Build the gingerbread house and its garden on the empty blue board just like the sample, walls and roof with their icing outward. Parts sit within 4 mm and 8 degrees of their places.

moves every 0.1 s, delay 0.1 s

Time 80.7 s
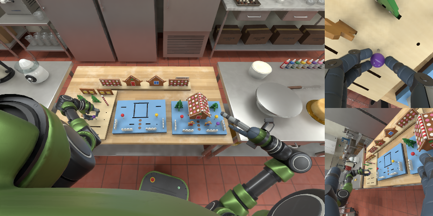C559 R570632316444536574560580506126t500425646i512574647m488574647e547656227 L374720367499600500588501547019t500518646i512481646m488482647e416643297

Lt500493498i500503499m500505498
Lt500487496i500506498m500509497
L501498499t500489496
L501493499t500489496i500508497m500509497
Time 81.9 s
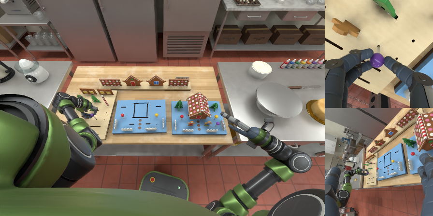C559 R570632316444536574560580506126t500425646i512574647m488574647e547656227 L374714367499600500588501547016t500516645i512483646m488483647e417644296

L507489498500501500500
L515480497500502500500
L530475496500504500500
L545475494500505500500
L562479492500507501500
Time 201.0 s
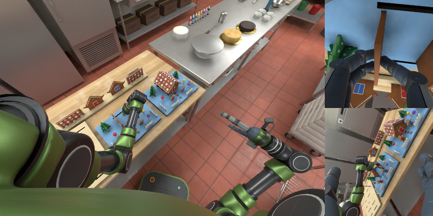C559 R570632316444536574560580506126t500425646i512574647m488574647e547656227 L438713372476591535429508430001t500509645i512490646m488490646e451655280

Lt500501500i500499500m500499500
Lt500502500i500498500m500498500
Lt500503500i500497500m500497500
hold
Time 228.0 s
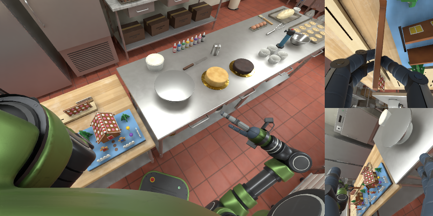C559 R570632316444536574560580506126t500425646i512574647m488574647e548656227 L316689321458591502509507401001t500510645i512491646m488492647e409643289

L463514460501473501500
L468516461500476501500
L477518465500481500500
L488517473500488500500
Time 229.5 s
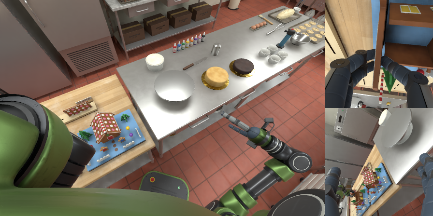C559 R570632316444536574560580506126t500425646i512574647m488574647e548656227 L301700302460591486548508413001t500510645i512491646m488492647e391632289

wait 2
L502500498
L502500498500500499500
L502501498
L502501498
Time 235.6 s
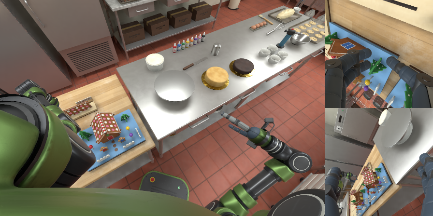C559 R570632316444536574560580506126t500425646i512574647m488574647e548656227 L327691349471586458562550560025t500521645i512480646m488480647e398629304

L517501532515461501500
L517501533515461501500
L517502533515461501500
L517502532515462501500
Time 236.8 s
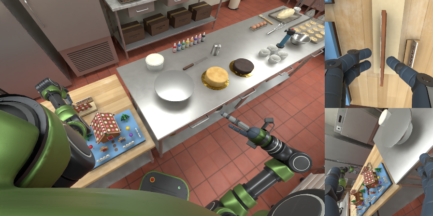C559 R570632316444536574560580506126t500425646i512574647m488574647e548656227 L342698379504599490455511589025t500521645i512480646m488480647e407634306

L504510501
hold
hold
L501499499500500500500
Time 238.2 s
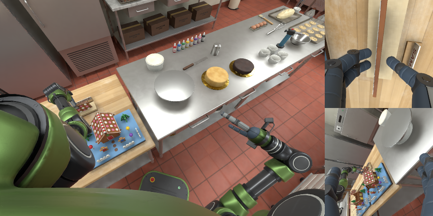C559 R570632316444536574560580506126t500425646i512574647m488574647e548656227 L343707380504600493450508586025t500521645i512480646m488480647e407634306

Lt500495500i500504500m500506500
hold
Lt500495500i500504500m500506499
Lt500495500i500504500m500506499
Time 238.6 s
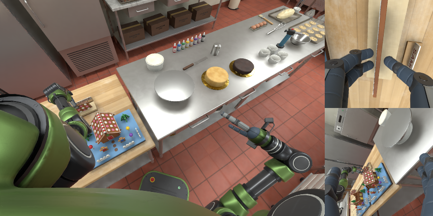C559 R570632316444536574560580506126t500425646i512574647m488574647e548656227 L343707380504600493450508586016t500517645i512483646m488485647e407634306

Lt500495500i500504500m500505500
Lt500495500i500504500m500504500
Lt500495500i500504500m500504500
Lt500501500i500504500m500499500
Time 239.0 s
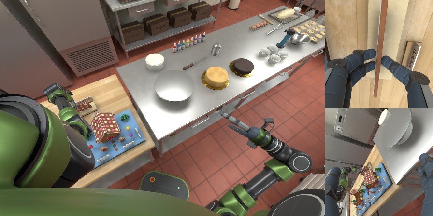C559 R570632316444536574560580506126t500425646i512574647m488574647e548656227 L343707380504600493450508586006t500511646i512488646m488490647e407634306

Lt500501500i500504501
Lt500497499i500499500m500502499
Lt500490496i500503498m500507497
Lt500485494i500508496m500511496
Lt500484492i500512494m500514494
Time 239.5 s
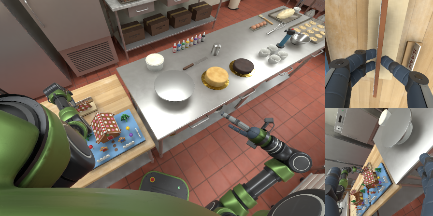C559 R570632316444536574560580506126t500425646i512574647m488574647e548656227 L344707380504600493450508586004t500510645i512489647m488490647e407634306

L501497499i500512495
L501493499t500486493
L501487499
L500482499m500514494
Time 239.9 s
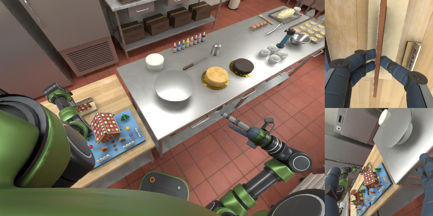C559 R570632316444536574560580506126t500425646i512574647m488574647e548656227 L344707380504600493450508586001t500508645i512490646m488490646e408634306

L500479499
L500484498
hold
L501495499
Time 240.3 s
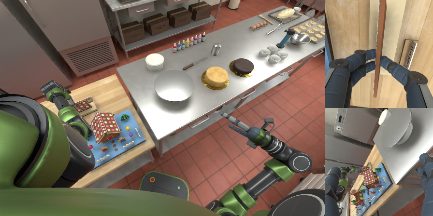C559 R570632316444536574560580506126t500425646i512574647m488574647e548656227 L343702380504600493450508586001t500508645i512490646m488490646e408635305

L501497499
hold
hold
L499489494499502501500
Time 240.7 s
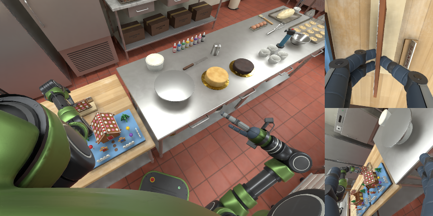C559 R570632316444536574560580506126t500425646i512574647m488574647e548656227 L344701380504600493450508586001t500508645i512490646m488490646e408635305

L496479488497505502500
L491470476495511504500
L486466463493518507500
L481466449490524508500
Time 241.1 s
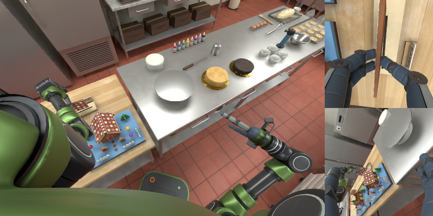C559 R570632316444536574560580506126t500425646i512574647m488574647e548656227 L341695376501599490456510589001t500508645i512490646m488490646e408636304

L477466439488528510500
L475469433485531510500
L474470430484533509500
L473472428482533508500
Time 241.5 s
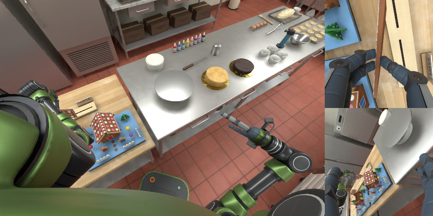C559 R570632316444536574560580506126t500425646i512574647m488574647e548656227 L333684356484596479485519597001t500508645i512490646m488490646e409640296

L473474427481532507500
L473476427479532507500
L473477427477531507500
L473481427475530507500
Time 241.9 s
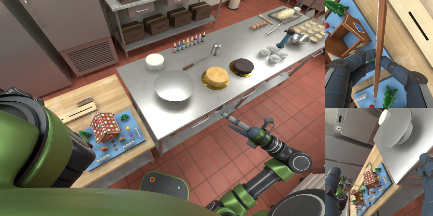C559 R570632316444536574560580506126t500425646i512574647m488574647e548656227 L324676333466588468518539590001t500508645i512490646m488490646e409643289

L474487428474529507500
L474497430475528505500
L476508432476527504500t500487494i500512494
L478521436478525502500
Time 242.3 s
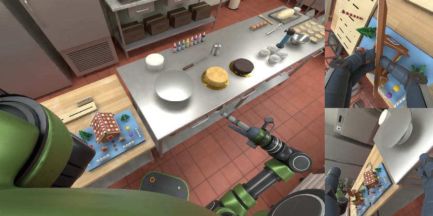C559 R570632316444536574560580506126t500425646i512574647m488574647e548656227 L314672309448575460540564566001t500508645i512490646m488490646e409645283

L482532441480522500500
L488538451483517499500
L494539463487512499500
L499534477492508500500
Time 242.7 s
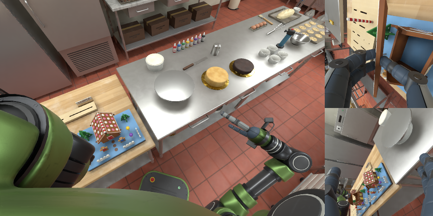C559 R570632316444536574560580507126t500425646i512574647m488574647e548656227 L308682291438566458553575539001t500508645i512490646m488490646e412648277

L502527488496504500500
L503516494498502500500
hold
hold
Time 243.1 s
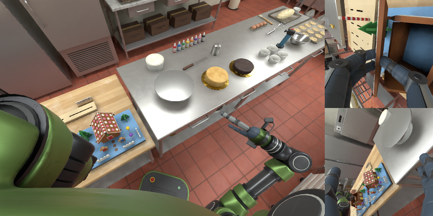C559 R570632316444536574560580506126t500425646i512574647m488574647e548656227 L308691287436564458555577532001t500508645i512490646m488490646e415649274

hold
hold
L502503500499500502500
L503506501498499503500
L503509501498499503500
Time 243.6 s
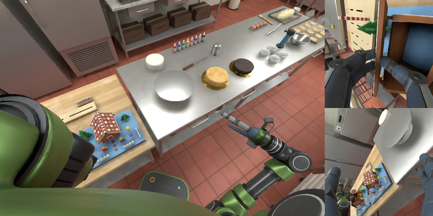C559 R570632316444536574560580506126t500425646i512574647m488574647e548656227 L308692287435563458555578532001t500508645i512490646m488490646e415649274

L502508500
L501506499
hold
hold
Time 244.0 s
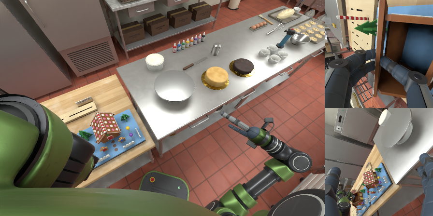C559 R570632316444536574560580506126t500425646i512574647m488574647e548656227 L308695287434561456553579531001t500508645i512490646m488490646e416650274

hold
hold
Lt500488495i500512495m500515494
L500500499
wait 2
Lt500491496i500509496m500511495
Lt500497499i500503499m500504499
Lt500501500i500499500m500499500
Lt500502500i500498500m500498500
Lt500503500i500497500m500497500
Lt500504500i500496500m500496500
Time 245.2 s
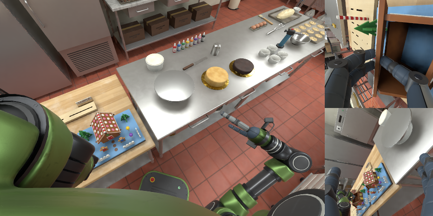C559 R570632316444536574560580506126t500425646i512574647m488574647e548656227 L308695287434561456553579531005t500510645i512488646m488488647e416650274

Lt500510500i500491500m500492499
Li500494500
Lm500495500
hold
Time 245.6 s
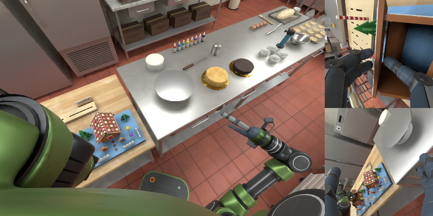C559 R570632316444536574560580506126t500425646i512574647m488574647e548656227 L308695287434561456553579531020t500518645i512481646m488482646e416650274

L502498499
L509492504
L517486510500502501500
L526481519499509502500
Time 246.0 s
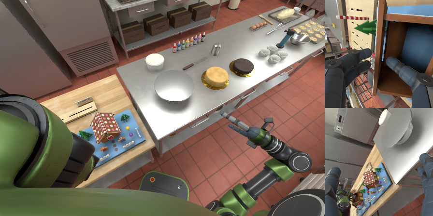C559 R570632316444536574560580506126t500425646i512574647m488574647e548656227 L310694288434561456553579531024t500521645i512480646m488480647e417650274

L533481527499518503500
L537484532499527505500
L537487536499534506500
L536490537499538507500
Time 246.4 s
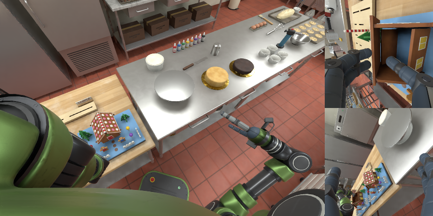C559 R570632316444536574560580506126t500425646i512574647m488574647e548656227 L319688297424558471555581519024t500521645i512480646m488480647e426653272

L534492537498540507500
L533494536498541507500
L532495537498541507500
L532496536497541507500
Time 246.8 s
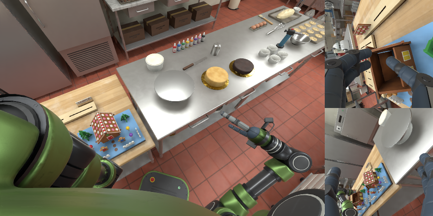C559 R570632316444536574560580506126t500425646i512574647m488574647e547656227 L330686311415552507551586492024t500521645i512480646m488480647e441656266

L531497537497541508500
L531497537497541508500
L530497537497541509500
L529497537497541509500
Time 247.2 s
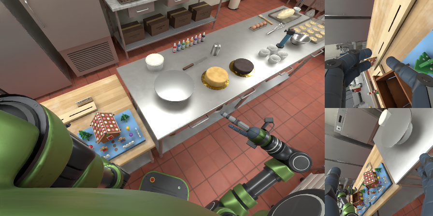C559 R570632316444536574560580506126t500425646i512574647m488574647e547656227 L340685324423545544534589469024t500521645i512480646m488480647e449656261

L529497537497541509500
L529498537497541509500
L529498537497540510500
L528499537497540510500
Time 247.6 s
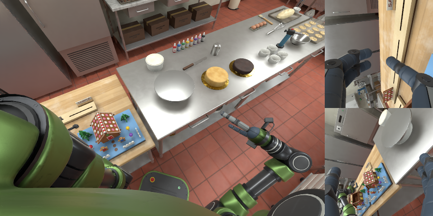C559 R570632316444536574560580506126t500425646i512574647m488574647e547656227 L351684338446541574507589456024t500521645i512480646m488480647e452656259

L527499537497539511500
L527501537497539511500
L528502538498539511500
L528502538498539511500
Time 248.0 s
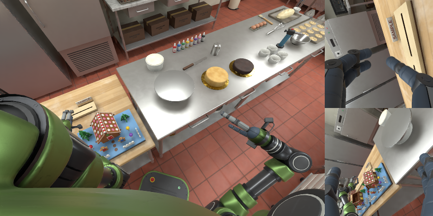C559 R570632316444536574560580507126t500425646i512574647m488574647e547656227 L360684351478539589476587456024t500521645i512480646m488480647e449656261

L528502538498539512500
L527502537499538512500
L525503534499536511500
L521502529499531509500
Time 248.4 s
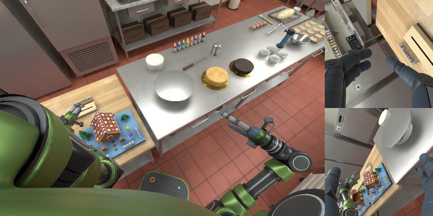C559 R570632316444536574560580506126t500425646i512574647m488574647e547656227 L370685364513540591449581472024t500521645i512480646m488480647e442656266

L517501523499526508500
L511500514500517505500
hold
hold
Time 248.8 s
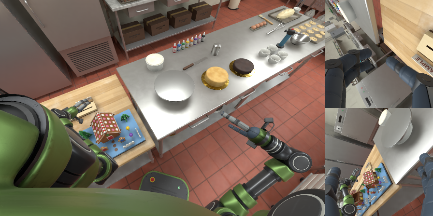C559 R570632316444536574560580506126t500425646i512574647m488574647e548656227 L376686371534543584437576487024t500521645i512480646m488480647e435655272

L501499499
hold
hold
hold
B497503500
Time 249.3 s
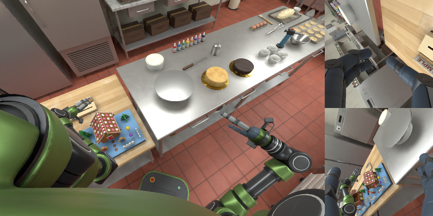C559 R570632316444536574560580506126t500425646i512574647m488574647e547656227 L377686371535543583436576488024t500521645i512480646m488480647e435655273

B493507500
B489511500
B486514500
L497500498500500500500 B482518501
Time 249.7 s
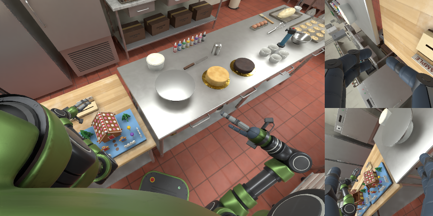C559 R569632316443536574560580506126t500425646i512574647m488574647e546656226 L376686371535543583436576488024t500521645i512480646m488480647e434655272

B478522501
B475525500
B472528500
L500499499 B470531501
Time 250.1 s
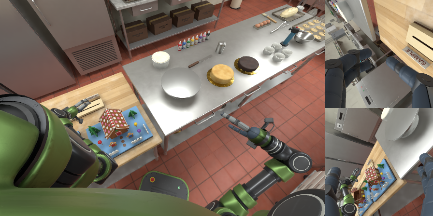C559 R570632316443536574560580507126t500425646i512574647m488574647e547656227 L376686371535543583436576488024t500521645i512480646m488480647e434655272

B467534501
B464536500
B461539500
B458541501
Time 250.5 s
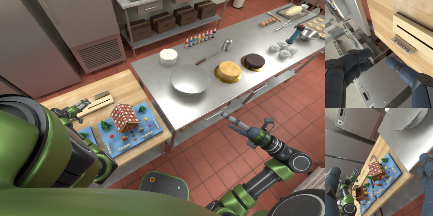C559 R570632316443536574560580506126t500425646i512574647m488574647e547656227 L376686371535543583436576488024t500521645i512480646m488480647e434655272

B456544501
B454545501
B453547501
B452549501
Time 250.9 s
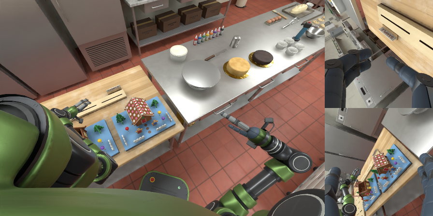C559 R570632316443536574560580507126t500425646i512574647m488574647e547656227 L376686371535543583436576488024t500521645i512480646m488480647e435655272

B450550501
B449551501
B448551501
B448552501
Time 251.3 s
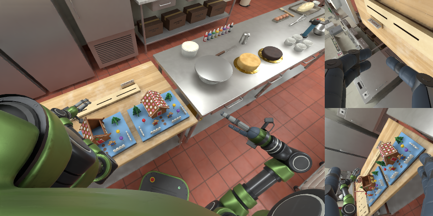C559 R570632316444536574560580506126t500425646i512574647m488574647e547656227 L377686371535543583436576488024t500521645i512480646m488480647e435655272

B448552501
B448552501
B448552501
B449551501
